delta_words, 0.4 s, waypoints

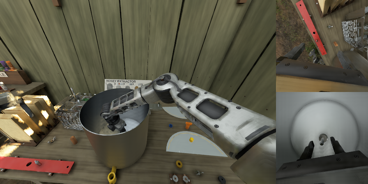R -111 509 366, 14 96 22, 83 1 -55, 56. L -542 318 262, 0 100 0, 64 0 77, 110. Base. Head -20 32. Camera 609, 0 53 85, 100 0 0

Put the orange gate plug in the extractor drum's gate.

R up 27 tipaway 0 open 6 L right 0 B500500500
